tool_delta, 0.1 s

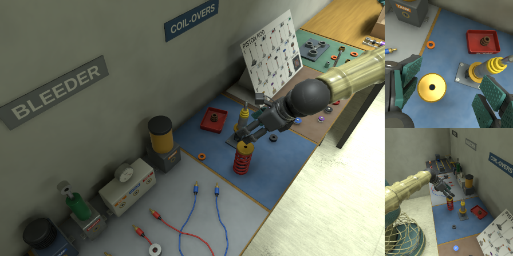R 179 613 553, -42 84 34, 62 0 79, 83. Camera 818, -1 74 67, 100 1 0

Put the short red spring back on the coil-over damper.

R473483519502497498499
